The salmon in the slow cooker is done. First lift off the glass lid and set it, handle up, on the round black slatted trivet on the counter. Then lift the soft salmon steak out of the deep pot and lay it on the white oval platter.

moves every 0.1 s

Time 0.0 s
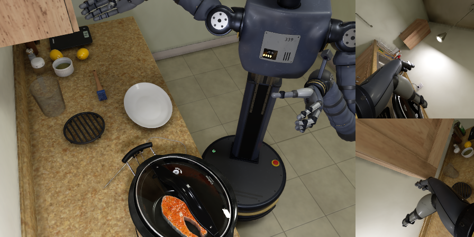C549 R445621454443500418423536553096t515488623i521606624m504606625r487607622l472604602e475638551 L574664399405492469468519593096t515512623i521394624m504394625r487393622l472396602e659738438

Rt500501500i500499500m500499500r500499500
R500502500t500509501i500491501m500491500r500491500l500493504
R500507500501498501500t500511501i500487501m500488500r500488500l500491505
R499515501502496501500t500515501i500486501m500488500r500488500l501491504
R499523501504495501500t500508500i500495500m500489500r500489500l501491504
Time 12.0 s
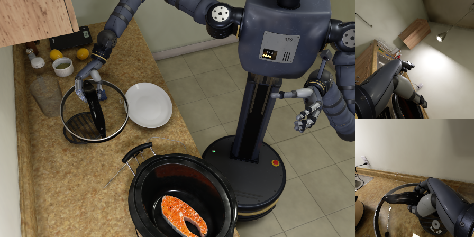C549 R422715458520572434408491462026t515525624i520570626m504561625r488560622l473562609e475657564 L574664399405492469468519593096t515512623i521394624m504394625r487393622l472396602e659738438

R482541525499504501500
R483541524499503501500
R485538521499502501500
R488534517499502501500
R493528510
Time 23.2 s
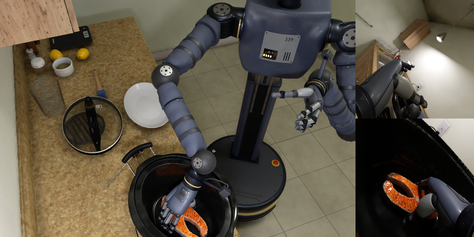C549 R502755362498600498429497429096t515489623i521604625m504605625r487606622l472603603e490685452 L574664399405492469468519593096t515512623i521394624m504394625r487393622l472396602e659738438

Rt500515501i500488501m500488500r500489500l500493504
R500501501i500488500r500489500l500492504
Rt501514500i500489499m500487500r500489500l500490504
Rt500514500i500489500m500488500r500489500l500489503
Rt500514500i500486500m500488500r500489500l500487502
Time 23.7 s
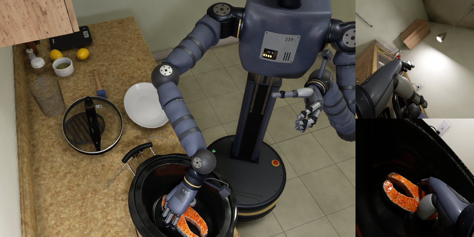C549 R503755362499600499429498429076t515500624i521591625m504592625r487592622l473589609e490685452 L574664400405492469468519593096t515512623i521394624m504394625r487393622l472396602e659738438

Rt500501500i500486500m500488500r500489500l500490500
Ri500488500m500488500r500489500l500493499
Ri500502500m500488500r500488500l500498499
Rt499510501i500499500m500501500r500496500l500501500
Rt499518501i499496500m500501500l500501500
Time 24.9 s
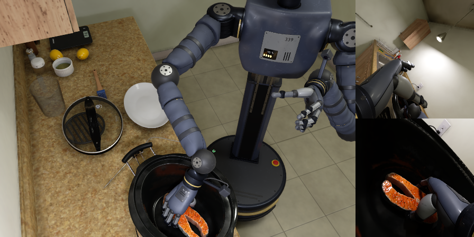C549 R503755362499600499429499429059t516506624i521579625m504581625r487583622l472580609e490685452 L574664400405492469468519593096t515512623i521394624m504394625r487393622l472396602e659738438

Rl501496500
Rm500495499
Rt500521498
Ri500491499
Rl500497500
Rt500521498i500490499m500495499l500496500
Rm500494499
hold
Ri499491499l501496500
Rt500520498i499491499m500495500
Rr500498500
Rt500521498i500491499
Rm500495499r500498500
R499502500i500491499
R499498500r501498500l501496500
R499492500
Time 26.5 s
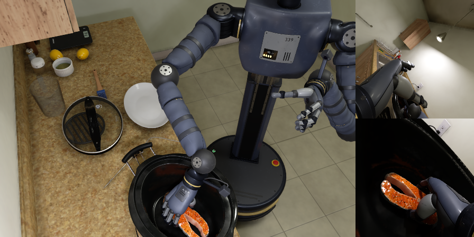C549 R503754362499600499429499429051t517511624i521576625m504578625r487582622l471577609e490685452 L574664399405492469468519593096t515512623i521394624m504394625r487393622l472396602e659738438

R499480499i500490499m500495499
R500468500m500494499
R501457501
R501452501t499520498l501496500
R501448500
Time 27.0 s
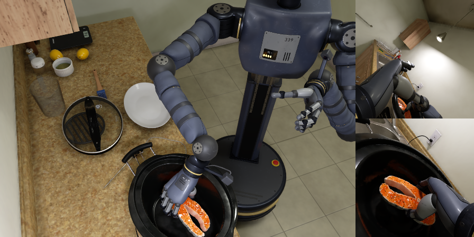C549 R502737362498600498429498429050t517511624i521576626m503577625r488582622l471576609e487677453 L574664399405492469468519593096t515512623i521394624m504394625r487393622l472396602e659738438

R500446500r500498500
R500446502i499490498
R500449504m501494499
R499457506
R499465507r500498499
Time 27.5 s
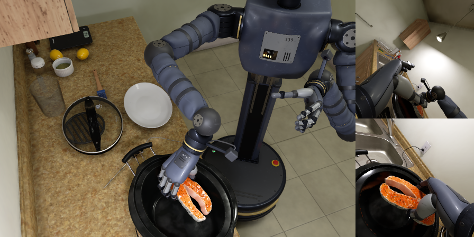C549 R502710363498600498429498429049t517512624i521575625m504577625r488581622l471576609e486664455 L574664399405492469468519593096t515512623i521394624m504394625r487393622l472396602e659738438

R499476505
R499486503t499520497r500497500
R499494501r500498500
R500497500l502496500
Ri500490498r500498500
R501498501
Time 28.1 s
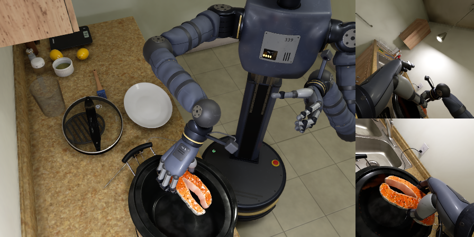C549 R502703364499600499429498429047t517513624i521574625m504576625r487580622l471575609e485661456 L574664399405492469468519593096t515512623i521394624m504394625r487393622l472396602e659738438

Rl501498500
Rm500495499
Ri500491499r500497500
hold
Rm500495499
R499497504
R496495509t499519497i500490498m500495499
R492492518500501500500
R488489526
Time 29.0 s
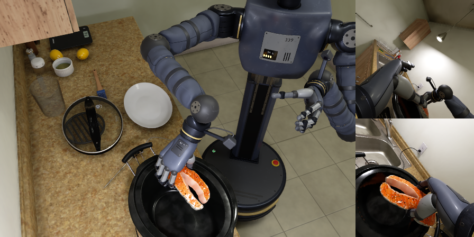C549 R500702368498600499429498430045t518514624i521573625m504575625r487579622l471576609e482660460 L574664399405492469468519593096t515512623i521394624m504394625r487393622l472396602e659738438

R484487534500501500500m500495499l502498500
R480487541501502499500r501497499
R478488546501503499500
R477489548l501498500
R476491548500502500500r500498500
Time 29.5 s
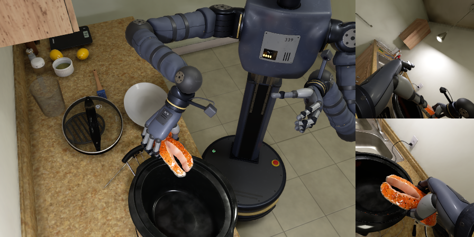C549 R489696391499600499426498433043t518515624i521572625m504574625r488578621l471576609e468659479 L574664399405492469468519593096t515512623i521394624m504394625r487393622l472396602e659738438

R476492547500503500500
R477493547501503500500
R477493548501502500500
R477496548501502500500
R478498548501502500500t499517498
